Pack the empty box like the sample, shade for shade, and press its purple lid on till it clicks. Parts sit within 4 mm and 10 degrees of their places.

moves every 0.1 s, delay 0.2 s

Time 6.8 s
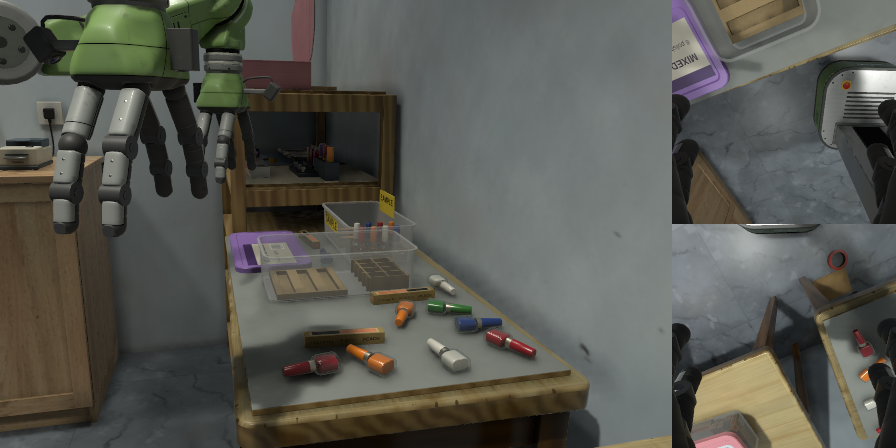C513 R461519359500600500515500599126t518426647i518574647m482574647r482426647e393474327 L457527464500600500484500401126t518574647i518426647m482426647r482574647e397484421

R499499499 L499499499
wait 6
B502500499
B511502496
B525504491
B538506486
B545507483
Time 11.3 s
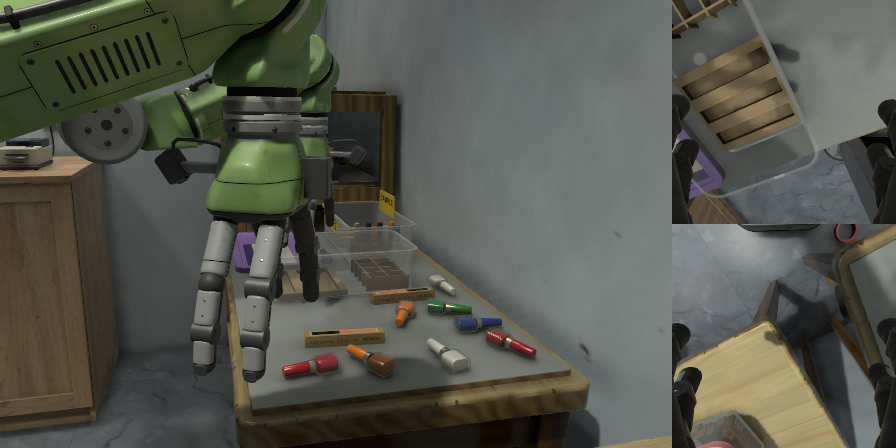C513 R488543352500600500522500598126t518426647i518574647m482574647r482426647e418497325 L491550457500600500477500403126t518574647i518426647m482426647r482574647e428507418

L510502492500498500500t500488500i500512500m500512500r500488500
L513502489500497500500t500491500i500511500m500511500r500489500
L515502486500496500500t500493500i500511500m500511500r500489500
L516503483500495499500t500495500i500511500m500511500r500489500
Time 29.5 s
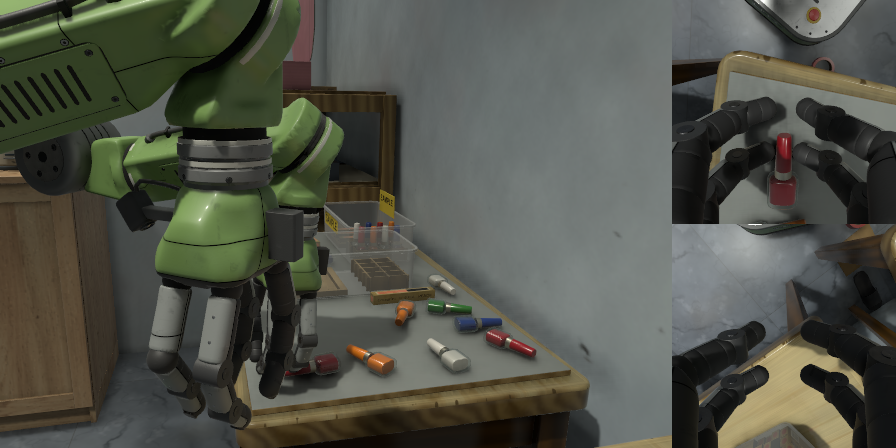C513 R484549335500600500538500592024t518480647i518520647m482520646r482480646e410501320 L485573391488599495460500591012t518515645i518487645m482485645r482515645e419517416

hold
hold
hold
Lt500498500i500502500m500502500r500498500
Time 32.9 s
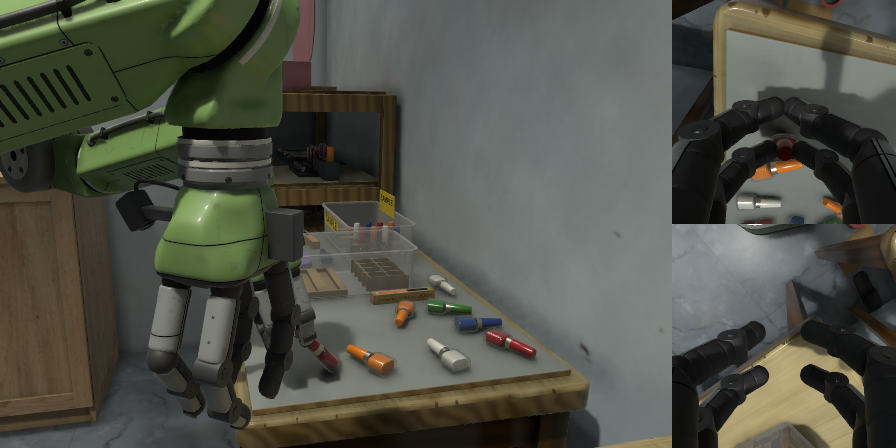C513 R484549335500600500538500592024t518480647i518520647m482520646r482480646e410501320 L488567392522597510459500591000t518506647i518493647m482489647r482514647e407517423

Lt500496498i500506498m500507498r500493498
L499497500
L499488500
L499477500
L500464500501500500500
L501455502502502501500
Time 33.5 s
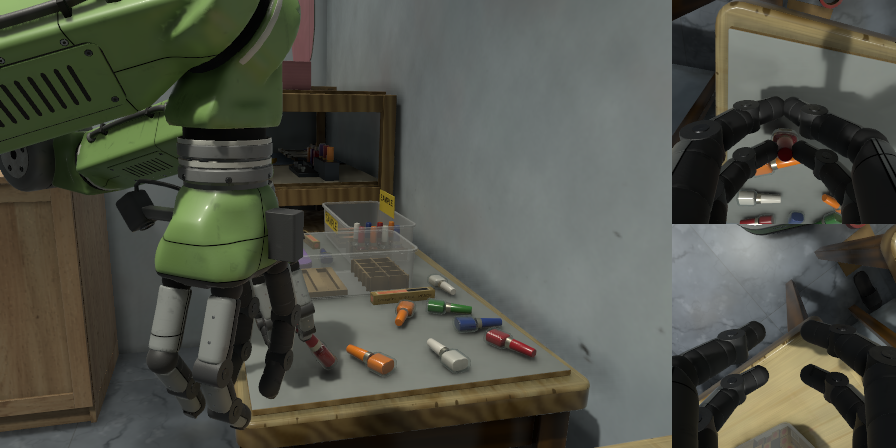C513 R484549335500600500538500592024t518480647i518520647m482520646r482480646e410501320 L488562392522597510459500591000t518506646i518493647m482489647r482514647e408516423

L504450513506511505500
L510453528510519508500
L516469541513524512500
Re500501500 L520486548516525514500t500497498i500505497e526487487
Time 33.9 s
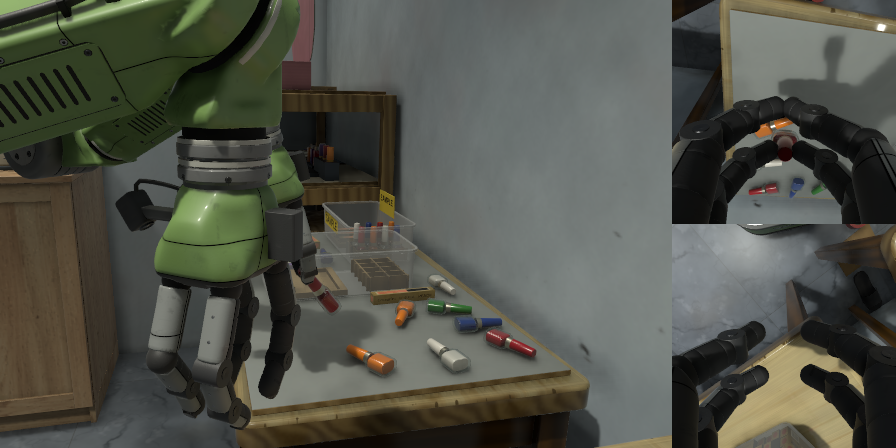C513 R484549335500600500538500592024t518480647i518520647m482520646r482480646e410501320 L489546396520597513469494595000t518506647i518493647m482489647r482514647e411512421

L520495548519524516500i500505497
L519497544520523516500i500504498
L519498544515524516500
L520497547509525518500t500497499
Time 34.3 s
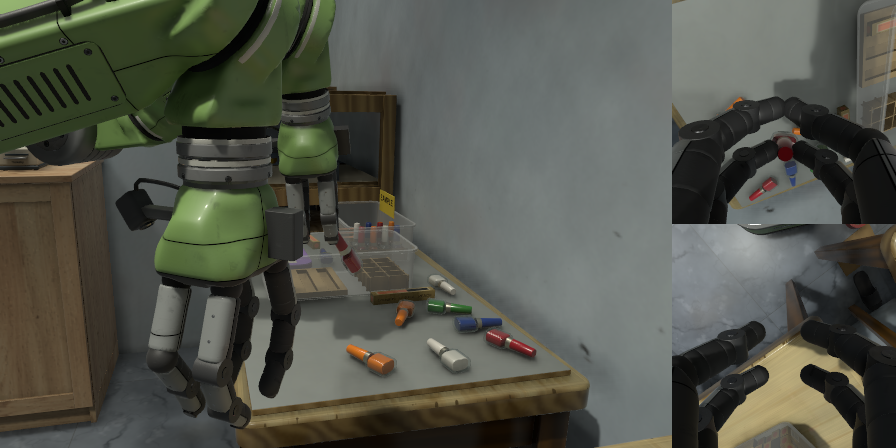C513 R484549335500600500538500592024t518480647i518520647m482520646r482480646e410501320 L499540417507594534511466593000t518506646i518493646m482489647r482514647e424508414

L520496549502526519500
L521496549497526520500t500498499
L521497548496526521500
L522497547497526522500
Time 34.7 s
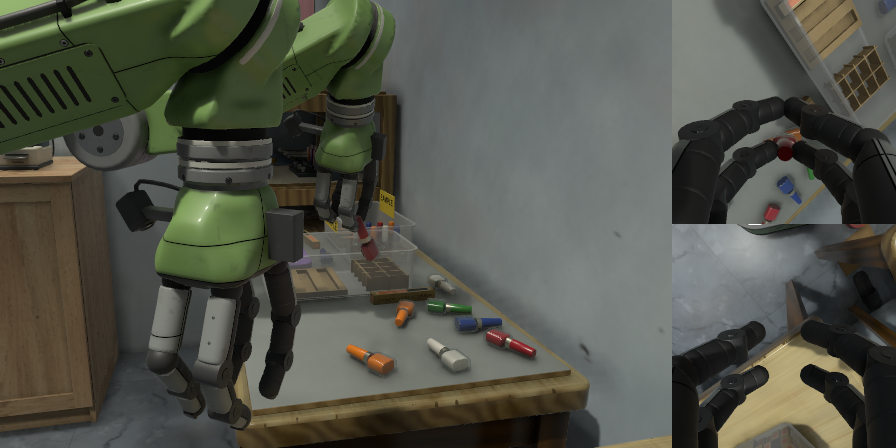C513 R484549335500600500538500592024t518480647i518520647m482520646r482480646e410501320 L507538434497592539547467582000t518506646i518493646m482489647r482514647e435508414

L524497548498527520500
L525498552498529516500
L526501556498530512500
L525506556499528509500
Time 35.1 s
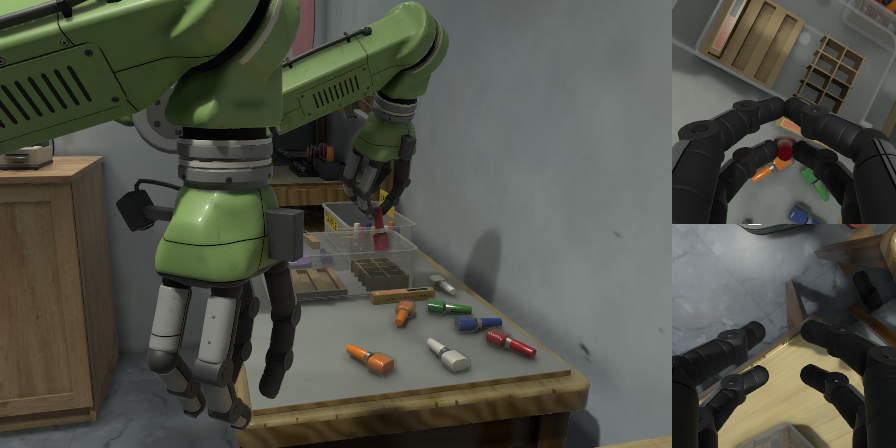C513 R484549335500600500538500592024t518480647i518520647m482520646r482480646e410501320 L517538454483591539580490559000t518506646i518493646m482489647r482514647e452504418

L519518542501521505500
L511528525503513502500
L504529511503507500500
L500522503
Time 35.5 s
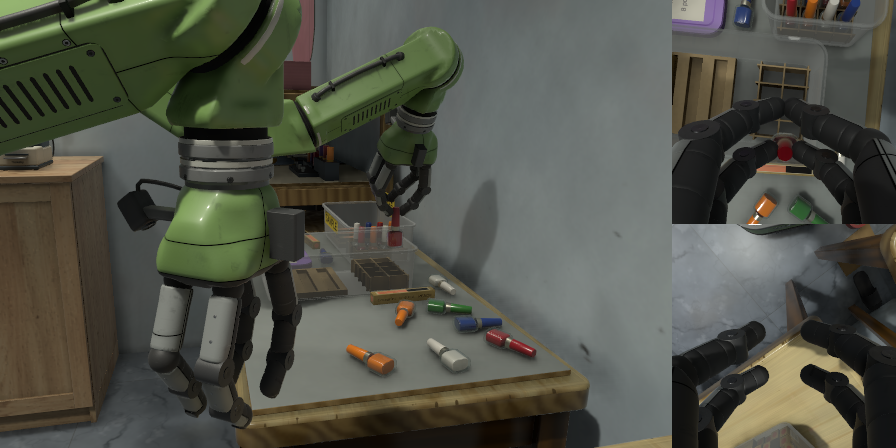C513 R484549336500600500538500592024t518480647i518520647m482520646r482480646e410501320 L527543473486589543596501529000t518506646i518493646m482489647r482514647e465510426

L499512499
Lm500507497
hold
hold
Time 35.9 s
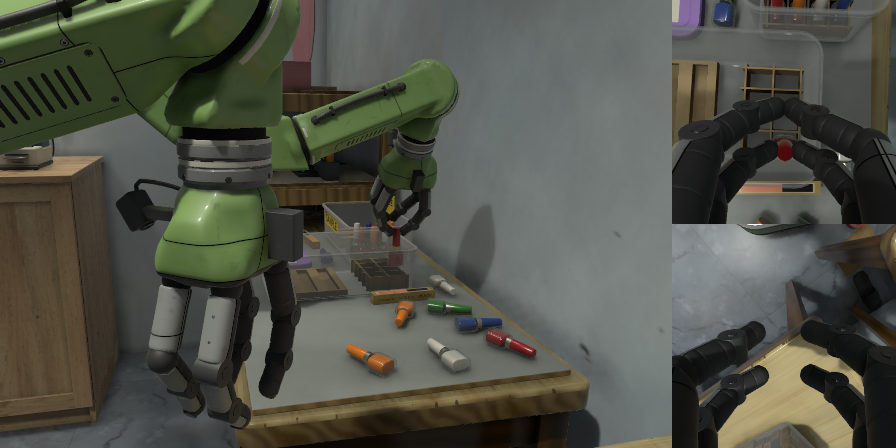C513 R484549335500600500538500592024t518480647i518520647m482520646r482480646e410501320 L528551475488589545597501525000t518506646i518493646m482489647r482514647e463514426

hold
hold
L497502499502498499500
L497505498503497498500
L497507497502498498500
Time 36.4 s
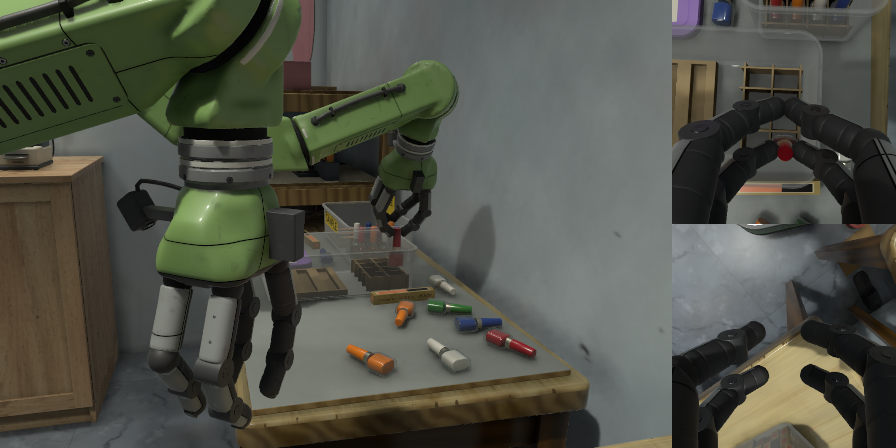C513 R484549335500600500538500592024t518480647i518520647m482520646r482480646e410501320 L528551475488589545597500525000t518506646i518493646m482489647r482514647e463514426

L497507498501499497500
L496510498501500496500
L495511499502500494500
L495510498502500494500
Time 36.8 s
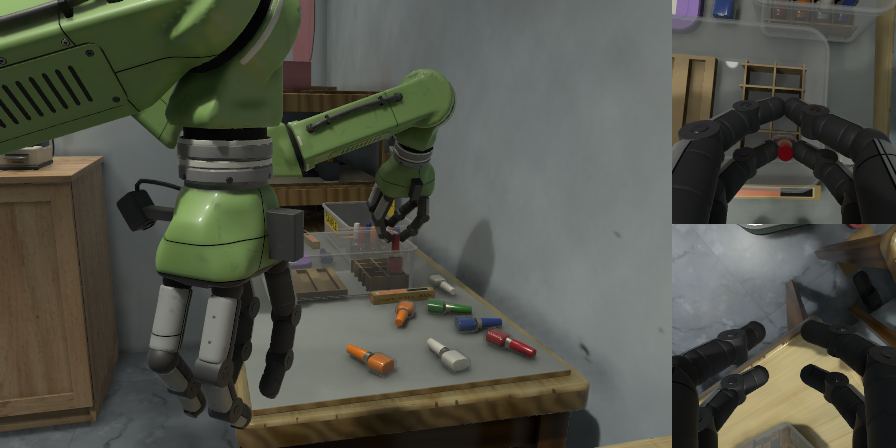C513 R484549335500600500538500592024t518480647i518520647m482520646r482480646e410501320 L527554474489588547596497528000t518506646i518493646m482489647r482514647e461515425

L496508499502500495500
L498505499
L499503499
hold
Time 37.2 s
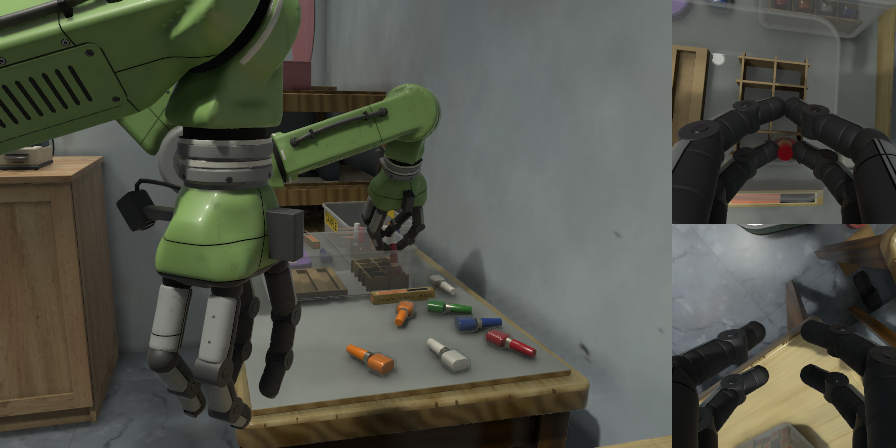C513 R484549335500600500538500592024t518480647i518520647m482520646r482480646e410501320 L526559474496587549595489528000t518506646i518493646m482489647r482514647e455519423

hold
hold
hold
hold
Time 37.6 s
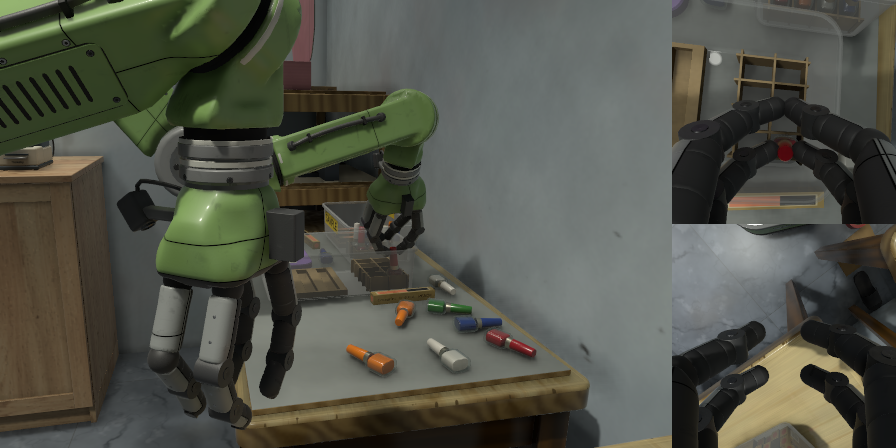C513 R484549335500600500538500592024t518480647i518520647m482520646r482480646e410501320 L526560474496587549595488528000t518506646i518493646m482489647r482514647e455519423

L499498499
hold
L499498499
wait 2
Lt500498499i500503499
L499500500t500501499i500500499m500503498r500495498
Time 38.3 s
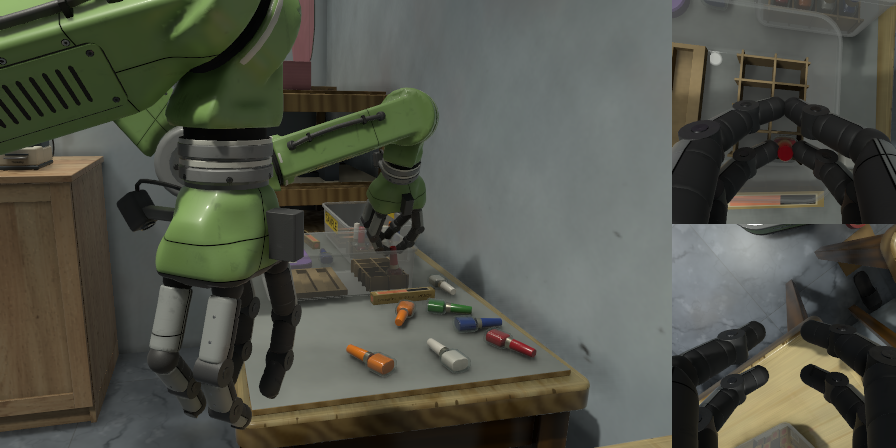C513 R484549335500600500538500592024t518480647i518520647m482520646r482480646e410501320 L526559474496587549595488528000t518506646i518493646m482489647r482514647e455519423

Lt500507500i500493500m500498499r500499499
L499499499t500511500i500489500m500495499r500502499
L498497499t500510501i500490501m500495500r500503500
Lr500503500
Lt500501501
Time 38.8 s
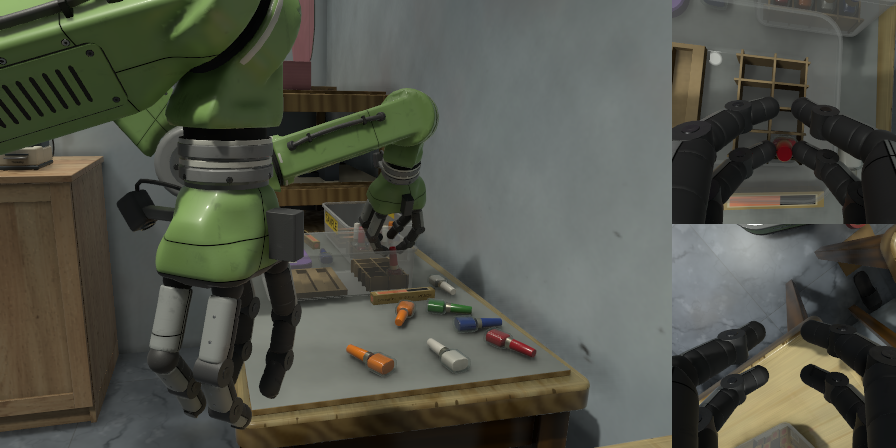C513 R484549335500600500538500592024t518480647i518520647m482520646r482480646e410501320 L526559474496587549595488528015t518516646i518485646m482485646r482515647e455519423

Lr500501500
Lt500499500
Li500501500
L499497499t500502500i500498500m500497500r500502500
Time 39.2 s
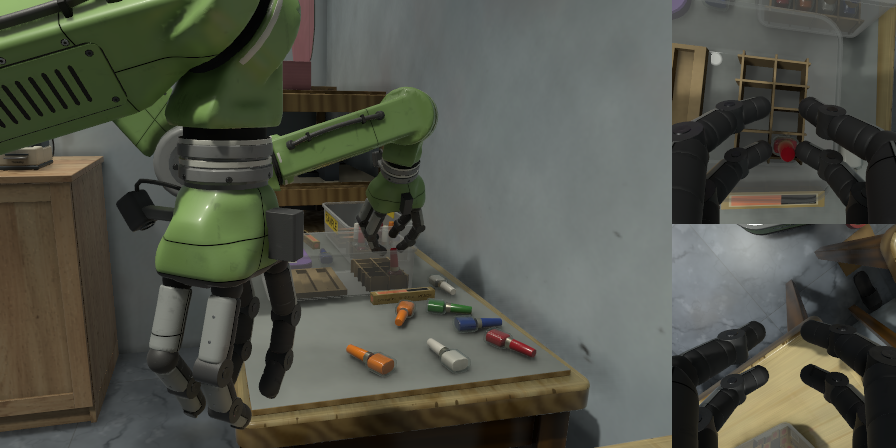C513 R484549335500600500538500592024t518480647i518520647m482520646r482480646e410501320 L526559474496587549595488528018t518517647i518483647m482484647r482517647e455519423

L498488496499500500500t500503500i500497500r500503500
L498480491498499500500m500497500
L502479476496499500500
L506485459494498500500
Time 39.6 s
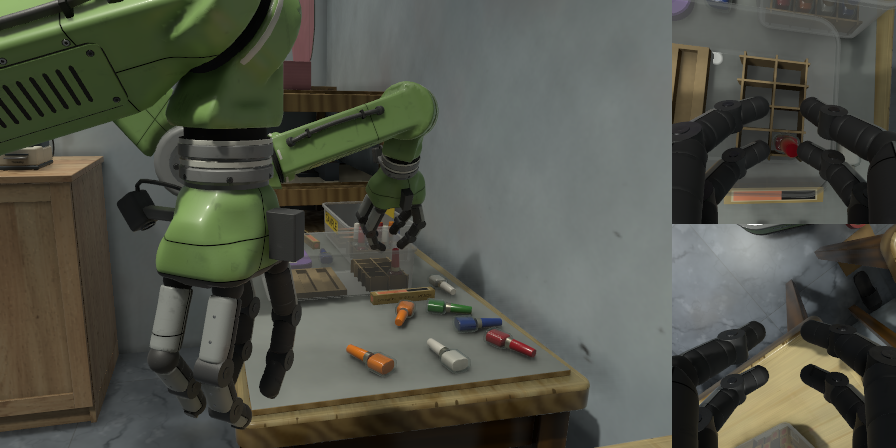C513 R484549335500600500538500592024t518480647i518520647m482520646r482480646e410501320 L525556473496587548595488528022t518519647i518481647m482481647r482519647e455519423

L509492445490497499500
L512497437487497499500
L513499433486497499500
L513501433485496499500
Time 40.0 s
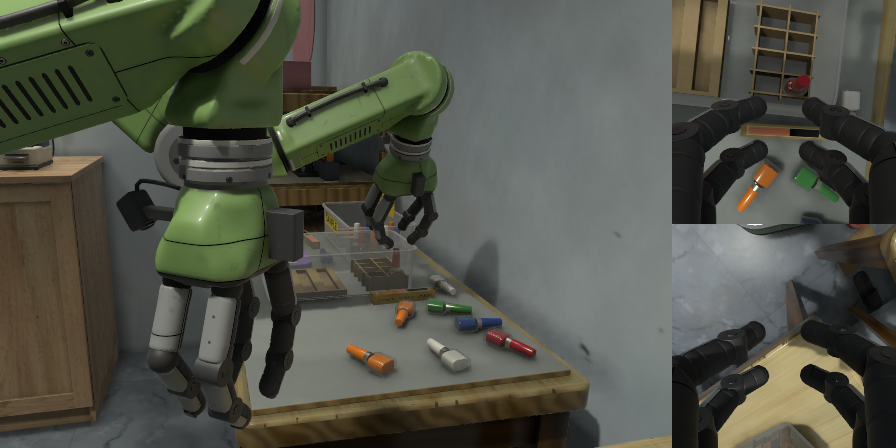C513 R484549335500600500538500592024t518480647i518520647m482520646r482480646e410501320 L528551455496592539594491532024t518520647i518480647m482480647r482520647e457516420

L513505433485496499500
L512510436487497499500
L509519450490498499500
L506528468492498499500
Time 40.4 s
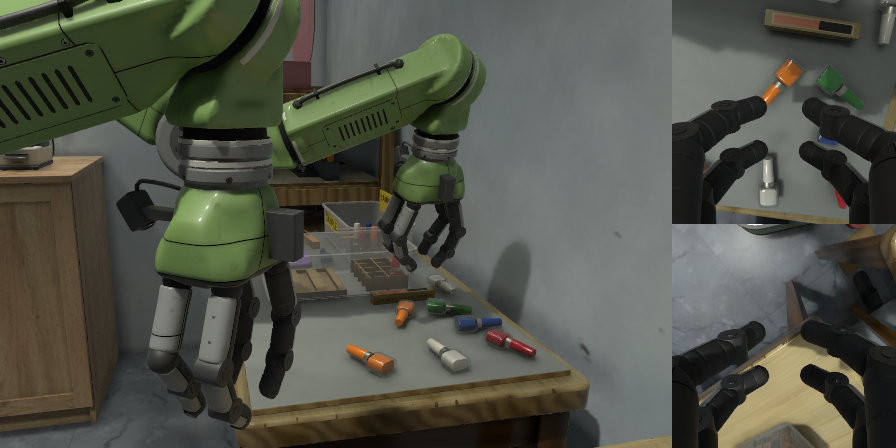C513 R484549335500600500538500592024t518480647i518520647m482520646r482480646e410501320 L532553427495598520593497538024t518520647i518480647m482480647r482520647e460511415

L502529485
L500523495
L499512499
hold
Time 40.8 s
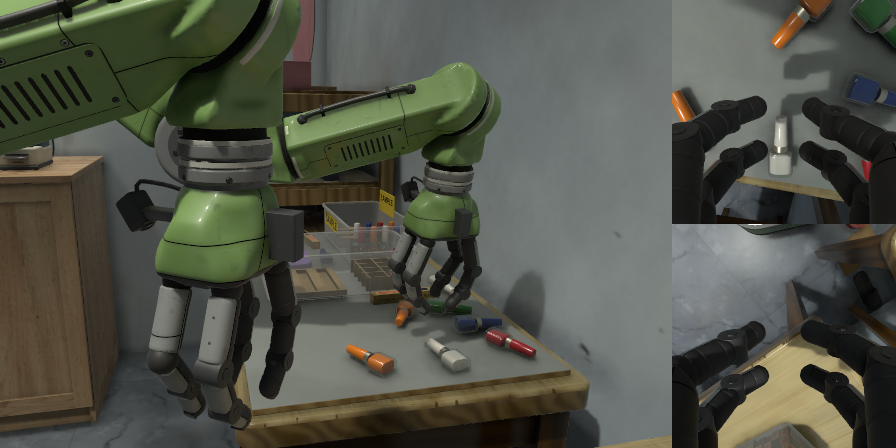C513 R484549335500600500538500592024t518480647i518520647m482520646r482480646e410501320 L534563415495599512592500540024t518520647i518480647m482480647r482520647e461512412

hold
L498505500499500500500t500498500i500502500m500502500r500498500
L498512501t500496498i500505498m500506498r500494498
L497516501t500498500i500502500m500502500r500498500
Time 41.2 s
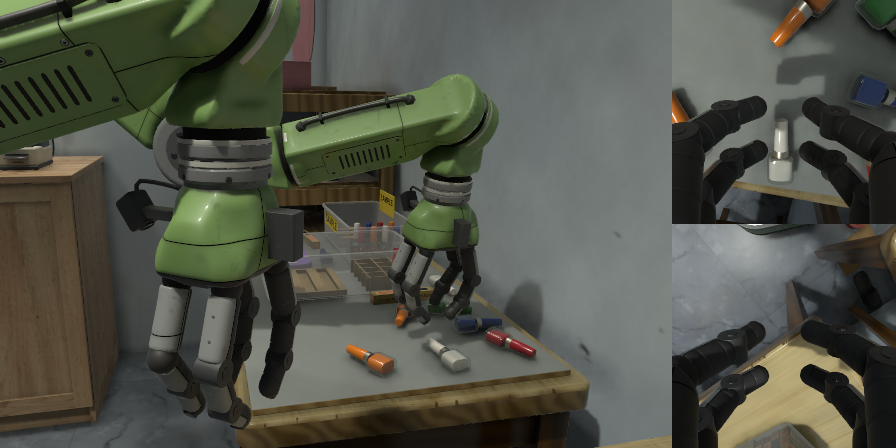C513 R484549335500600500538500592024t518480647i518520647m482520646r482480646e410501320 L534566415495599511592500540024t518520647i518480647m482480647r482520647e461513412

L498517501
L498516500
L498514500
L499510500
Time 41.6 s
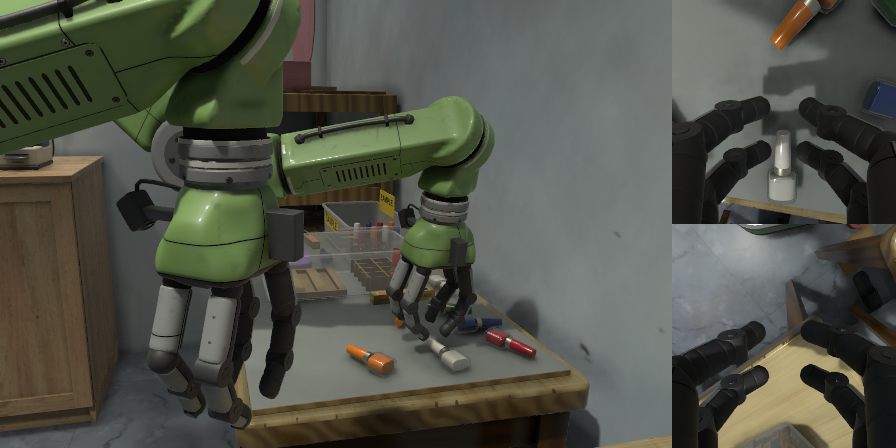C513 R484549335500600500538500592024t518480647i518520647m482520646r482480646e410501320 L534573415495599511592501540019t518518647i518482646m482483646r482517647e460515413

L499506500
hold
hold
L498500500500501500500t500497500i500503500m500503500r500497500
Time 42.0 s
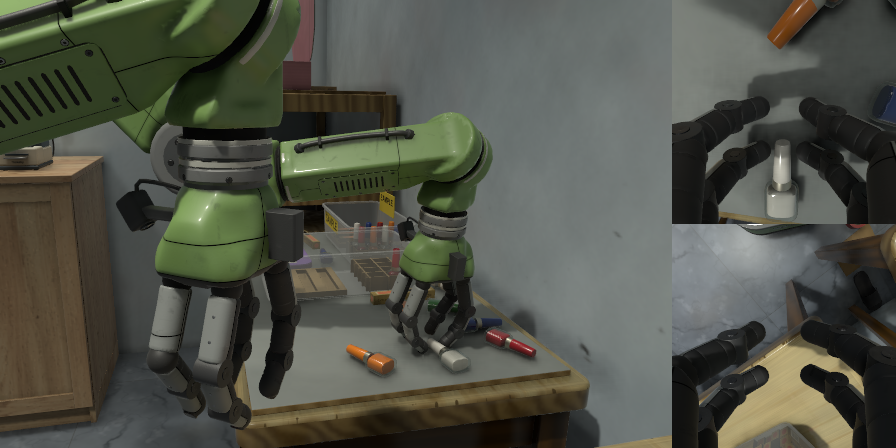C513 R484549335500600500538500592024t518480647i518520647m482520646r482480646e410501320 L534576415495599511592500540020t518518647i518482647m482482647r482517647e460516413

Lt500495500i500505500m500505500r500495500
Lt500494500i500505500m500505500
L498500500501500500500t500494500i500505500m500505500r500494500
Lt500495500i500505500m500505500r500494500
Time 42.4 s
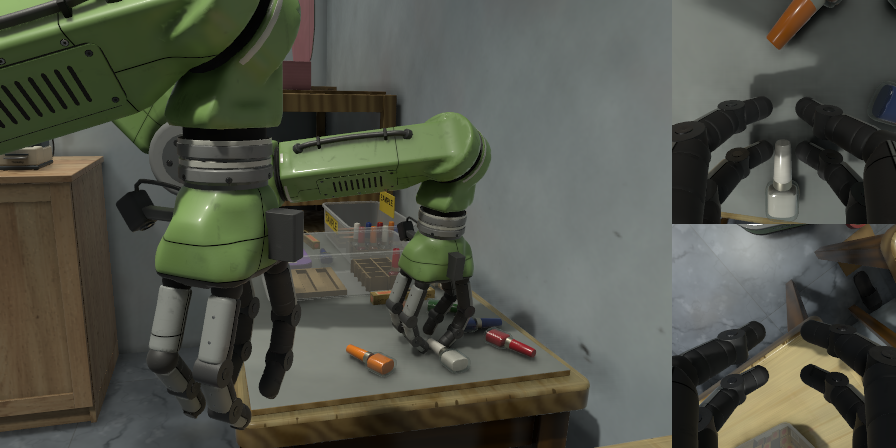C513 R484549335500600500538500592024t518480647i518520647m482520646r482480646e410501320 L534576415496599511592500539013t518514647i518485647m482485647r482517647e459516413

Lt500495500i500505500m500505500r500494500
Lt500495500i500505500m500500499r500498499
Lt500495500i500505500m500500499
Lt500499499i500501499m500504498r500495498
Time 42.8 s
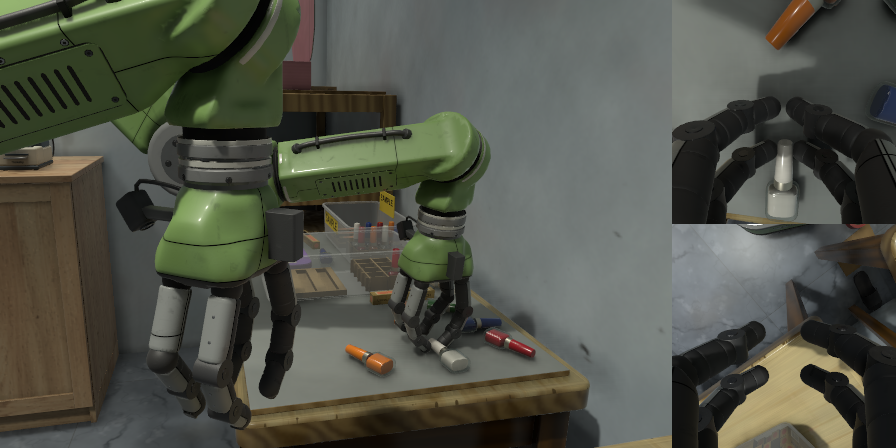C513 R484549335500600500538500592024t518480647i518520647m482520646r482480646e410501320 L534576415496599511592499539001t518508647i518490647m482488648r482514648e459516413

L499500499i500501499m500505499
L499498499t500500499r500494499
L499495499499500500500
L499491499497500499500
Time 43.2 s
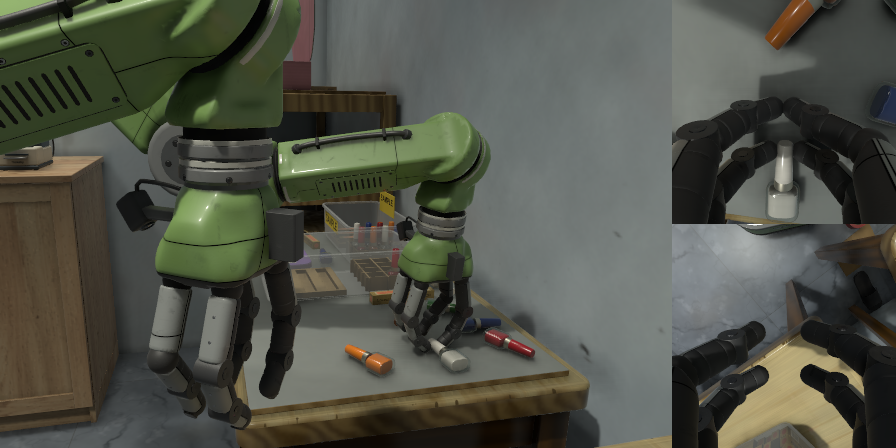C513 R484549335500600500538500592024t518480647i518520647m482520646r482480646e410501320 L533576415496599511592500539000t518506646i518492646m482489647r482514647e459516413

L500488499495500498500
L501487498491500496500
L500487498488500494500
L501487497485500493500
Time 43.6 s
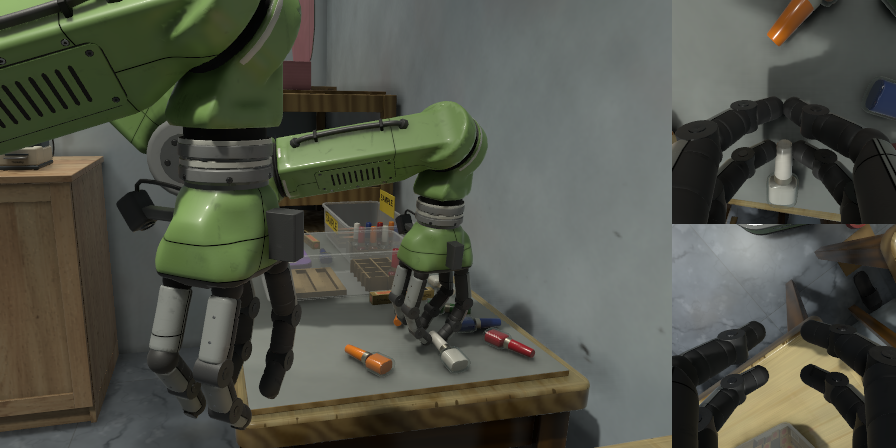C513 R484549335500600500538500592024t518480647i518520647m482520646r482480646e410501320 L534572414498600504592500539000t518506646i518492646m482488647r482513648e458516414

L500489497485500493500
L501491496487500493500
L501494496489500495500
L500496497
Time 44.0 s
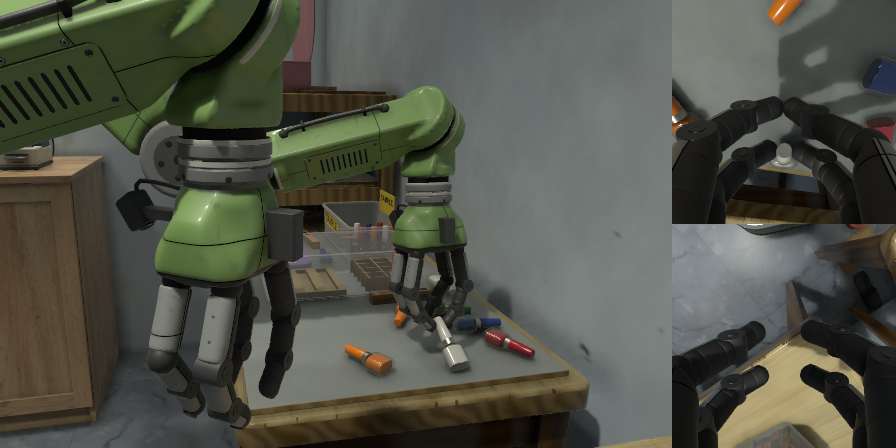C513 R484549335500600500538500592024t518480647i518520647m482520646r482480646e410501320 L534568413507598483592500539000t518506646i518492646m482488647r482513648e454517417

L500498499498500499500
hold
hold
hold
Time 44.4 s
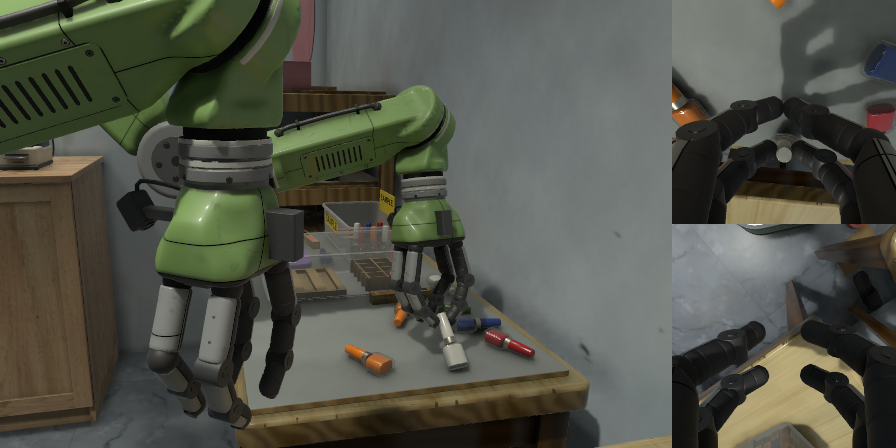C513 R484549335500600500538500592024t518480647i518520647m482520646r482480646e410501320 L535567412509597478592500539000t518506646i518492646m482488647r482513648e453517418

hold
L499497500t500496499i500506498m500509497r500491497
L499487500t500493497i500511495m500514494r500486494
L499475500t500491496i500513494m500516493r500484493
L499462501502501501500t500498499i500503498m500507497r500493497e509492501
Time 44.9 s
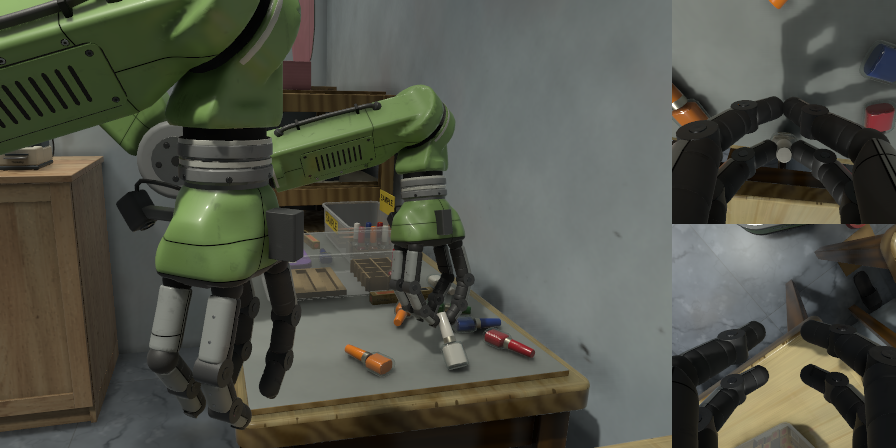C513 R484549335500600500538500592024t518480647i518520647m482520646r482480646e410501320 L535566412509597478592500539000t518506646i518493646m482489647r482513648e453517418

L498453506505501502500i500503499
L496449522508501504500
L493454539511502506500i500503499
L490469555514502507500
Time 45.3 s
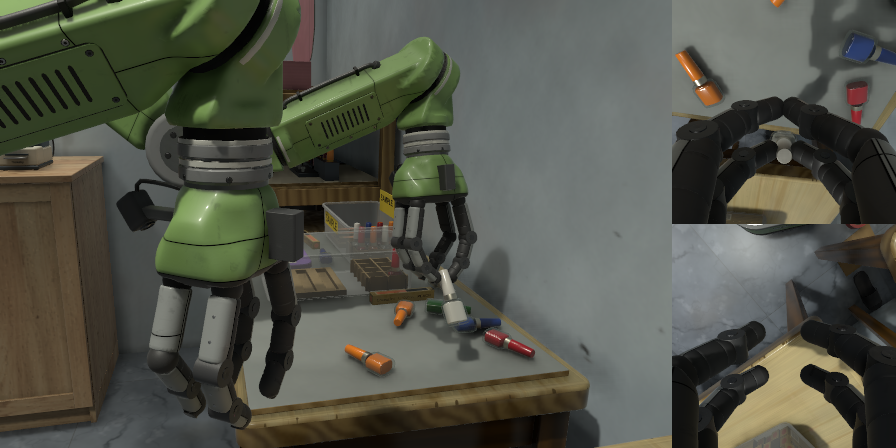C513 R484549335500600500538500592024t518480647i518520647m482520646r482480646e410501320 L534547416507598484592499538000t518505646i518493646m482489647r482513647e457511418

L488484564516503507500
L487494569517503508500
L487496570518503508500
L487497569519503508500
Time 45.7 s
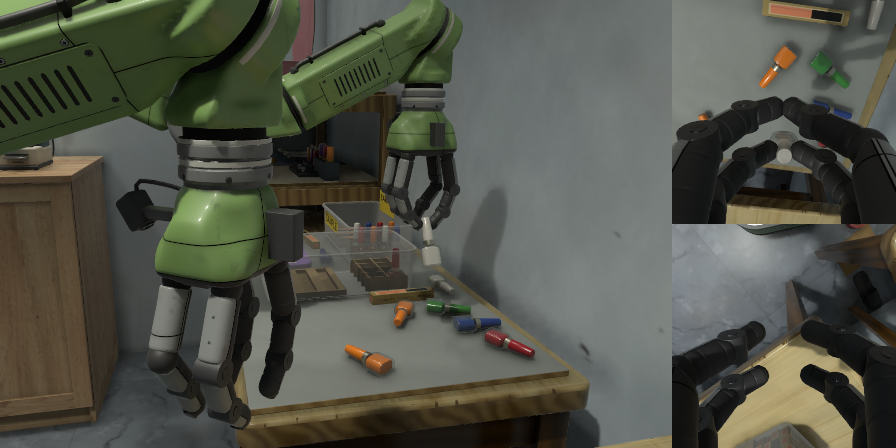C513 R484549335500600500538500592024t518480647i518520647m482520646r482480646e410501320 L531539441498600505594500534000t518505646i518492646m482489647r482513647e462504423

L487498569519503507500
L487501568517502506500
L487506565515502505500
L489518551513502504500
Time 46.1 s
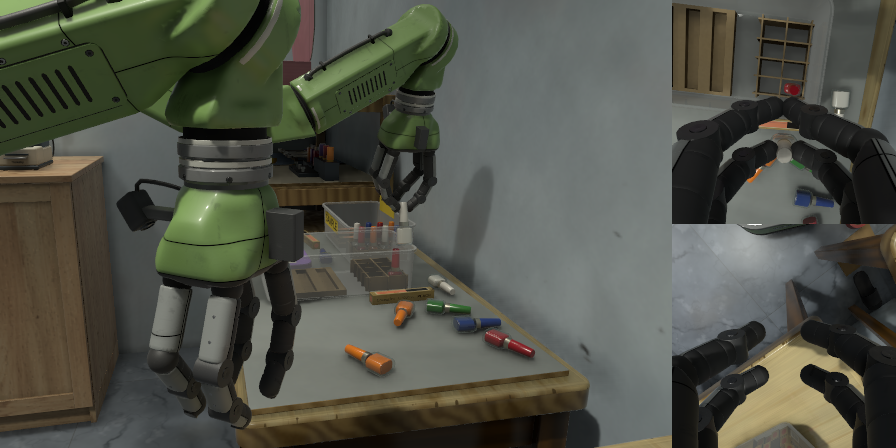C513 R484549335500600500538500592024t518480647i518520647m482520646r482480646e410501320 L528539467491596527595500531000t518505646i518492646m482489647r482513647e465506428

L492527534510502503500
L495528516
L498522505
L498513499
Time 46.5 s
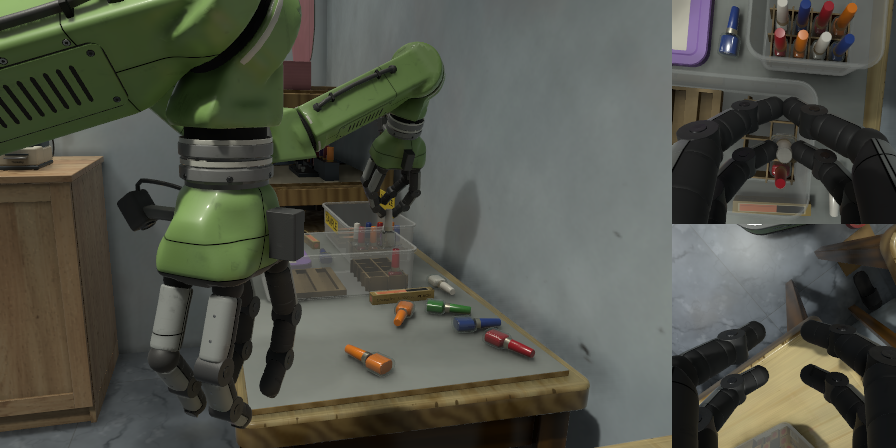C513 R484549336500600500538500592024t518480647i518520647m482520646r482480646e410501320 L525547487487590541596501529000t518505646i518492646m482489647r482513647e465513432

L499504499
L499500499501500500500
hold
hold
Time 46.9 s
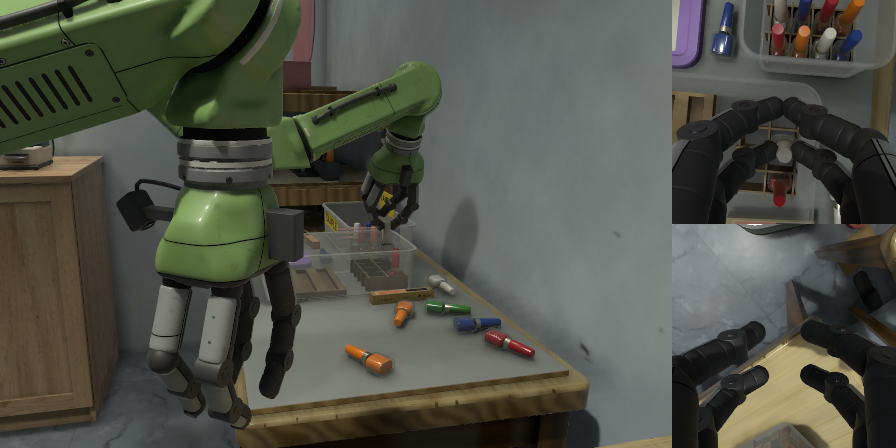C513 R484549335500600500538500592024t518480647i518520647m482520646r482480646e410501320 L525552487487590542596500529000t518505646i518492646m482489647r482513647e464514432

hold
L497501499501502498500
L496504499502503497500
L496506499502502497500
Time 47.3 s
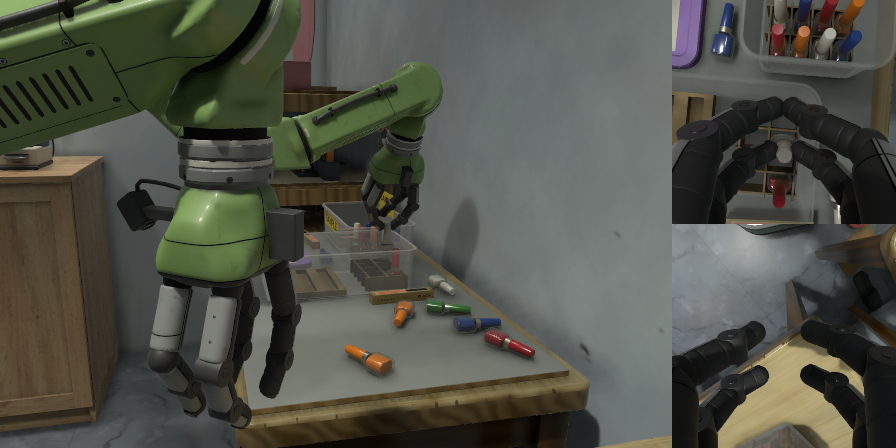C513 R484549335500600500538500592024t518480647i518520647m482520646r482480646e410501320 L525552487487590543596500529000t518505646i518492646m482489647r482513647e464514432

L497507499501501497500
L496509499501501496500
L495510498501500494500
L495510498502500494500
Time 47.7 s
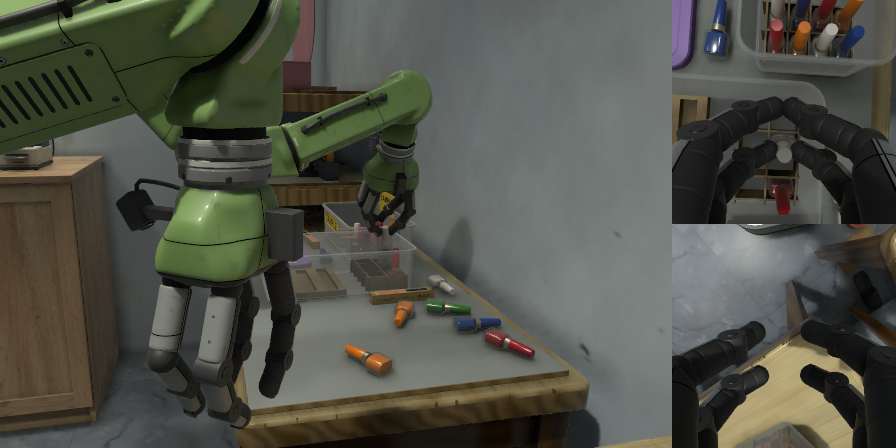C513 R484549335500600500538500592024t518480647i518520647m482520646r482480646e410501320 L524555487493589545596495526000t518505646i518492646m482489647r482513647e460517430

L496509498502500495500
L498506499
L499503499
hold
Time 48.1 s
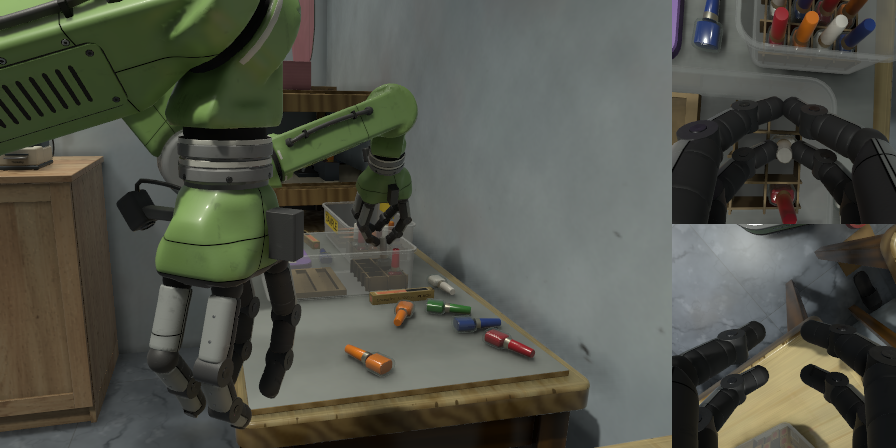C513 R484549335500600500538500592024t518480647i518520647m482520646r482480646e410501320 L522559487499589546596487526000t518505646i518492646m482489647r482513647e454520428

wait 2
Lt500498499
L499499499t500501499i500500499m500504498r500495498
Lt500507500i500495500m500499499r500500499
Lt500510500i500492500m500495499r500503499
